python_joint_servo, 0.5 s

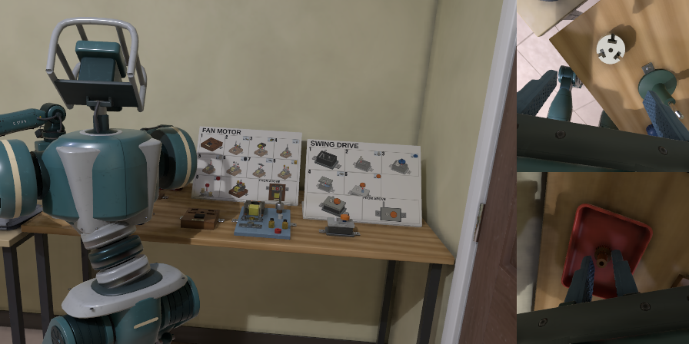R joints 88 -8 90 69 -90 -83 43, 522 -483 852, 1 -10 -99, -97 26 -4, 24. L joints 98 15 -83 96 -81 99 -98, 411 0 965, 0 0 -100, 0 -100 0, 110. Torso joints 305. Base. Camera -1055 435 1390, 72 -64 -26, -66 -75 5
right.servo_j([1.529, -0.133, 1.577, 1.210, -1.571, -1.450, 0.757])
right.gripper.move(0.024)
left.servo_j([1.711, 0.263, -1.440, 1.679, -1.417, 1.721, -1.705])
left.gripper.move(0.110)
torso.move(0.305)
base.move(0.000, 0.000, 0.000)

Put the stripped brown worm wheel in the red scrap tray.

right.servo_j([1.568, -0.141, 1.545, 1.225, -1.594, -1.498, 0.749])
left.servo_j([1.711, 0.264, -1.440, 1.679, -1.417, 1.721, -1.705])
